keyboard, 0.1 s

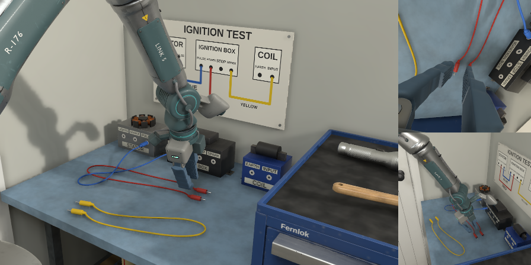R -9 482 938, 12 93 34, 32 -36 87, 24. Base. Camera 1351, 1 36 93, 100 -3 0

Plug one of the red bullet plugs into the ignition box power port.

> d1 f4 s2 e1
